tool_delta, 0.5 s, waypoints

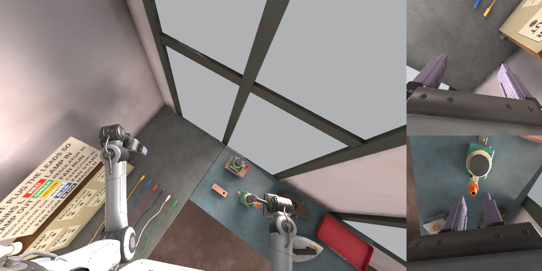R 304 922 -18, 0 100 1, 18 -1 98, 32. L -331 783 227, 0 100 0, -99 0 16, 94. Base. Camera 1097, 0 93 36, 100 0 0

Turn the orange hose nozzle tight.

R500499478501500500538 L500500500 B500500500
